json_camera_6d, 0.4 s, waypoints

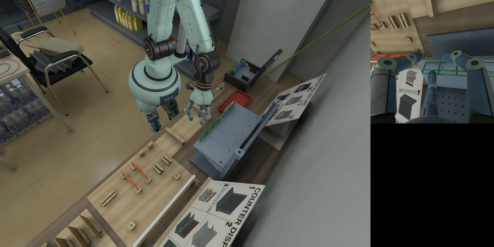R 56 -25 823, -10 78 62, 98 -2 19, 40, tips 0 -28 146, 24 14 146, -24 14 147. Base. Camera 898, 5 -57 -82
{"arm": {"position": [0.056, -0.025, 0.823], "rotation": [-0.156, -0.624, 0.765, 0.982, -0.017, 0.186], "gripper": 0.040, "thumb": [0.000, -0.028, 0.146], "index": [0.024, 0.014, 0.146], "middle": [-0.024, 0.014, 0.147]}, "base": [0.000, 0.000, 0.000]}

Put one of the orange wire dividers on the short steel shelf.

{"arm": {"position": [-0.072, 0.051, 0.818], "rotation": [0.047, -0.653, 0.756, 0.998, 0.006, -0.057], "gripper": 0.041, "thumb": [0.000, -0.029, 0.146], "index": [0.024, 0.014, 0.146], "middle": [-0.024, 0.014, 0.147]}, "base": [0.000, 0.000, 0.000]}
